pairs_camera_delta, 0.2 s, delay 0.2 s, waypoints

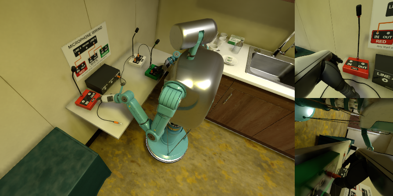R 79 -250 1313, -87 18 46, -16 78 -61, 23, tips 15 20 124, 15 73 126, 6 44 74. L -295 0 1018, -38 1 92, 91 -19 38, 72, tips 15 12 123, 16 -105 124, 6 -44 75. Base. Camera 960, 6 -60 -80

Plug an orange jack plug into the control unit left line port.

R: position x=+9 y=-9 z=-6 grip=+1 thumb thumb_x=+0 thumb_y=-1 thumb_z=+1 index index_x=+0 index_y=+0 index_z=+0 middle middle_x=+0 middle_y=-1 middle_z=+0 | L: position x=+4 y=-3 z=+2 rotation rx=-0.5 ry=+2.3 rz=+2.9 grip=-16 thumb thumb_x=+0 thumb_y=-12 thumb_z=+1 index index_x=+0 index_y=+12 index_z=+1 middle middle_x=+0 middle_y=+0 middle_z=-1 | base forward=+0 left=+0 turn_left=-0.1
